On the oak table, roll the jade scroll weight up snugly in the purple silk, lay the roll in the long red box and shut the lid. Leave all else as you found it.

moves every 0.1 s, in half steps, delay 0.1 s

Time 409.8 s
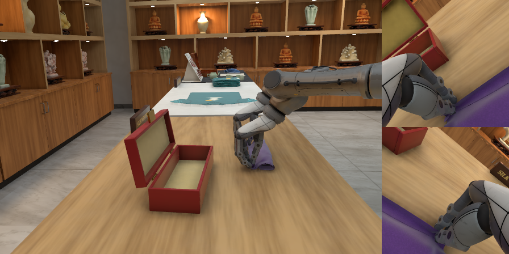C514 R547585527500600500401500512000t517540635i526553635m507553636r489553631e634539591 L542585477500600500599500488000t517458636i526446636m506446636r489447632e622518407

R489494503t497482500i500523501r500517500 L489496503t497520499i499479499m500484500
R491492503i499515499m500514500r500509499 L491492503i499484499m500487499r500489499
R493488501t499495500i499505499m500507500r500505499 L493486501t499505500r500496499
R496472501e495482491 L493470501t500501500m500496500
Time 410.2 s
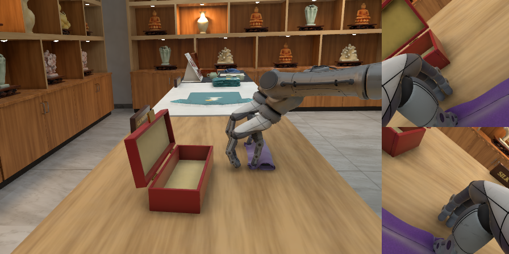C514 R544585527500600500401500512035t514525634i525577636m507574635r489574632e633539589 L539585478500600500599500488034t514476634i525424635m506426636r489423632e621519409

R500458500e494474494 L499458501r500499500
R523460501e500480508 L523460495
R547472500r500501500e509488527 L547470489
R568482499e513498534 L568482485
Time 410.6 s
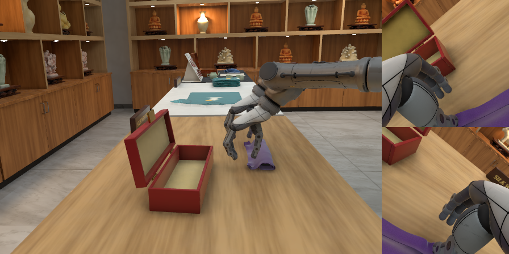C514 R545578527500600500401500512038t514524634i525578636m507578635r489578631e633534590 L539578477500600500599500488038t514476634i525422635m506422636r489422631e622515408

R578490498 L575490484
R569494498 L567494486
R551498499 L550498489
R527500499 L527500494
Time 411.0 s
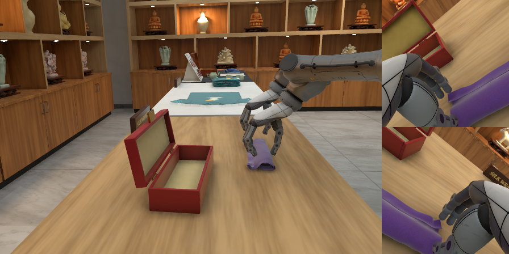C514 R559575527499600500401499512038t514524634i525578636m507578635r489578631e636534598 L553575474499600500599501488038t514477634i525422635m506422636r489422631e626511398

hold
R503500500
hold
hold
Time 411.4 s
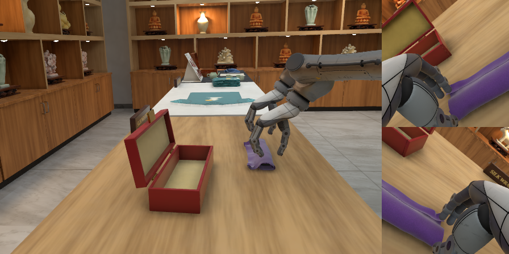C514 R562576527500600500401500512038t514524634i525578636m507578635r489578631e637535599 L556576473500600500599500488038t514477634i525422635m506422636r489422631e627510396

hold
R503512500500502500500 L501514501
R501528501 L499528501500502500500
R501534501500502500500 L497532500
R501528501 L497526500
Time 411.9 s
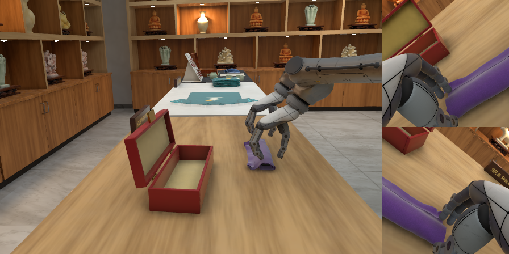C514 R562579527500600500401500513038t514524634i525578636m507578635r489578631e637537599 L556579473500600500599500487038t514477634i525422635m506422636r489422631e627512397

R503522500 L500522500
R500518500 L501520501
R496516501 L497518503
R494514503 L494514503
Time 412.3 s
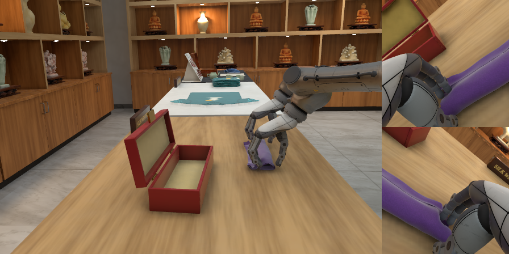C514 R562584527500600500401500513038t514524634i525578636m507578635r489578631e637540599 L555584473500600500599500487038t514477634i525422635m506422636r489422631e626515397

R497510503
R500502500
L501502499
hold
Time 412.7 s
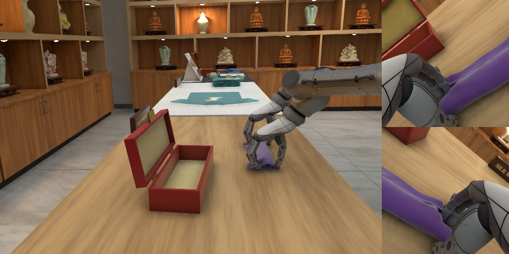C514 R561586527500600500401500513038t514523634i525578635m507578635r489578631e637541598 L554586473500600500599500487038t514477634i525423635m506423635r489422631e626516398

Rt500502500i500498500m500499500r500498500 Lt500498500i500501500m500502500r500502500
R503502500t501505500i500495500m500495500r500495500 Lt501494500i500504500m500505500r500505500
Ri500495500r500495500 Lm500505500
Rt501505500i500495500m500495500r500495500 Lt501494500i500504500m500505500r500505500
Rt501505500i500494500m500495500r500495500 Lt501495500i500504500m500505500r500505500
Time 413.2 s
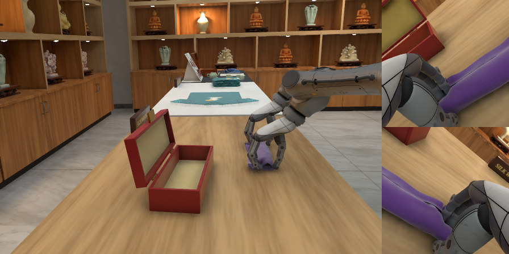C514 R561586527500600500401500513031t515527634i525574636m507573635r489574631e637541598 L554586473500600500599500487030t515473634i525426635m506427636r489426631e626516398

Rt501505500i500494500m500495500r500495500 Lt501495500i500504500m500505500r500505500
Rt501505500i500494500m500495500r500495500 Lt501494500i500505500m500506500r500505500
Rt501505500i500493500m500495500r500495500 L501504501t501494500i500505500m500506500r500505500
Rt501505500i500493500m500495501r500495500 Lt501493500i500505500m500506500r500505500
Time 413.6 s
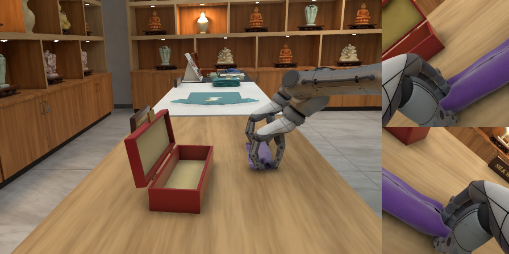C514 R561586527500600500401500513020t515531635i525568636m507567635r489568631e637541598 L554586473500600500599500487022t515471635i525430635m506434636r489432631e626516398

Rt501505500i500493499m500495500r500495500 Lt501492499i500505500m500506500r500505500
Rt501505500i500492499m500495500r500494500 Lt502491499i500505500m500506500r500505500
Rt501505500i500493500m500494500r500494500 Lt502490499i500506500m500506500r500505500
Rt501506500i499494500m500495500r500494500 Li500506500m500506500r500505500
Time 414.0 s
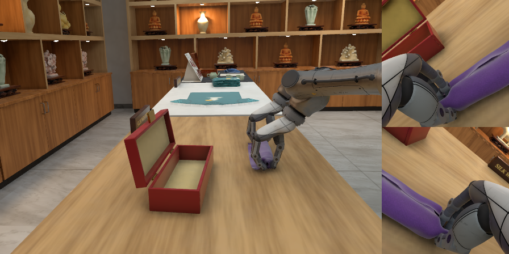C514 R561586527500600500401500513009t516536635i526561636m507561635r489561632e637541598 L554586474500600500599500487010t516465635i525435636m506441636r489439631e626516398

Rt501507500i499493499m500494500r500494500 Lt501494500i500507500m500506500r500505500
Rt501507499i499492498m500494499r500494500 Lt501494499i500501499m500505499r500505500
Rt501508499i500494498m500494499r500495500 Lt501494499r500505500
Rt501508498i499494498m499498499 Lt501494499r500505500
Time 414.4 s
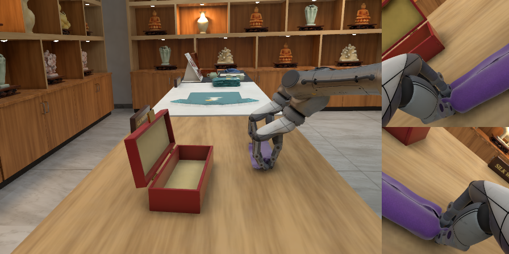C514 R561586527500600500401500513001t516539636i526557637m507555636r489553632e637541598 L554586474500600500599500487000t517459635i525439636m506448636r489445632e626516398

Rt502516495i497490497m499496498 Lt501494500
Rt503524491i496486495m499493496
Rt503525490i496485494 L500504500t501493500i499500500
Rt503525490 Lt501490497i499504499m500503499
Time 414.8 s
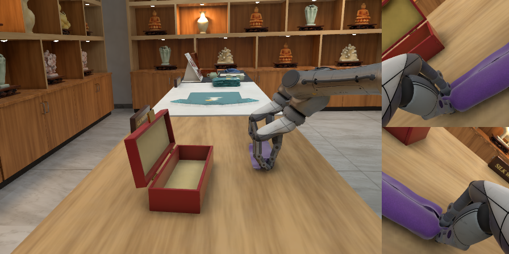C514 R561586527500600500401500513000t517541635i525556636m506555636r489551632e637541598 L554586473500600500599500487000t517456636i525437635m507448636r489449632e626516398

Rt503525490 Lt502482493i498509497m499506497
Rt503524490 Lt503476489i498513495m499508496
Rt503524490 Lt503477490i498512496
Rt503524491 L503504500t502478491
